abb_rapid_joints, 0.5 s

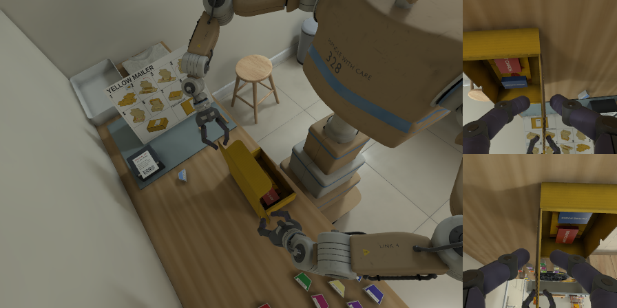R joints 91 33 -122 75 -26 34 -33, 477 -163 186, 3 64 -76, -100 2 -2, 21, tips 0 -19 146, 0 18 147. L joints 87 36 -112 74 -36 32 -40, 473 168 185, 3 -64 -77, 100 1 2, 20, tips 0 19 146, 0 -18 147. Torso joints 618. Base. Camera 588 302 950, -14 -46 -88, -87 49 -11
T_ROB_R: MoveAbsJ [91.0,33.5,-121.8,74.7,-25.8,33.8,-33.3], vmax, fine, tool0;
T_ROB_R: g_MoveTo 20.5;
T_ROB_R: Set_thumb [0.0,-18.9,145.5];
T_ROB_R: Set_index [0.0,18.2,146.6];
T_ROB_L: MoveAbsJ [86.8,35.8,-111.8,74.2,-35.8,31.6,-40.3], vmax, fine, tool0;
T_ROB_L: g_MoveTo 20.3;
T_ROB_L: Set_thumb [0.0,18.8,145.6];
T_ROB_L: Set_index [0.0,-18.1,146.7];
Set_torso [618.1];
Set_base [0.0,0.0,0.0];

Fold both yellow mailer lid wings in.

T_ROB_R: g_MoveTo 6.3;
T_ROB_R: Set_thumb [0.0,-11.8,145.5];
T_ROB_R: Set_index [0.0,9.5,146.6];
T_ROB_L: g_MoveTo 4.6;
T_ROB_L: Set_thumb [0.0,9.5,146.4];
T_ROB_L: Set_index [0.0,-9.2,146.8];
Set_base [0.0,0.1,0.0];
